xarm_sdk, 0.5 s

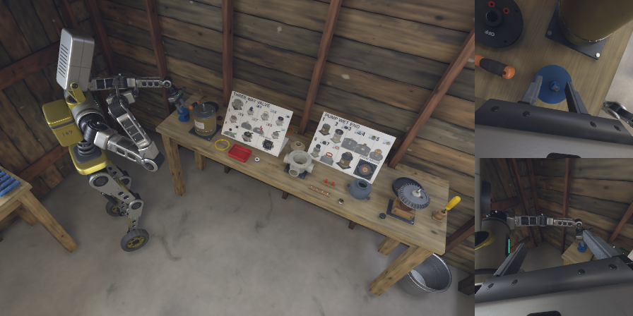R 237 -158 531, 34 89 -29, 94 -30 19, 110. L 622 115 91, 24 -32 -92, -80 -60 0, 46. Base. Camera 39 -1395 1352, 38 55 -75, 83 -55 2
right.set_servo_cartesian([236.5, -157.6, 531.0, 147.6, -69.7, 103.0])
right.set_gripper_position(850)
left.set_servo_cartesian([622.1, 115.0, 90.9, 179.9, -23.6, -52.7])
left.set_gripper_position(353)
base.move(0.0, 0.0, 0.0)

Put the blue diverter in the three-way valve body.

left.set_gripper_position(2)
